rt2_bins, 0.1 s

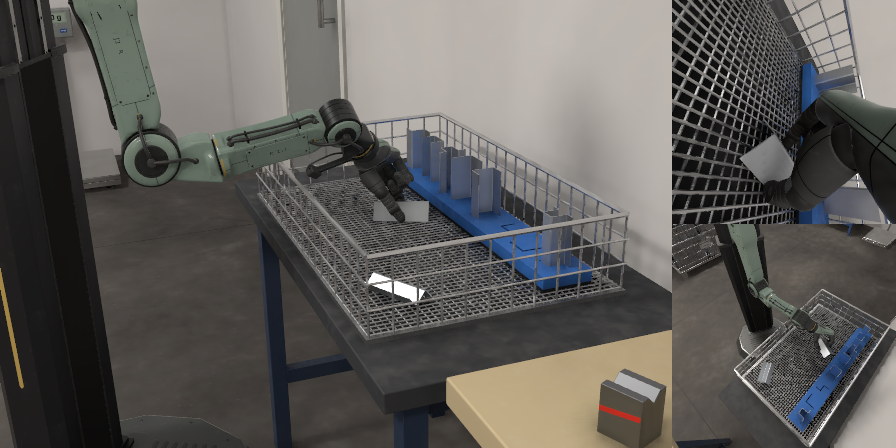R 530 274 33, 50 2 -87, -3 100 0, 32, tips 19 21 149, 20 91 150, 8 53 89, -13 49 80. Base. Camera 709 -1371 644, -17 92 -36, 98 17 -4

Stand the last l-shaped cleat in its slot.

0 128 127 128 128 128 128 193 128 128 128 128 126 128 128 128 126 128 128 126 128 128 128
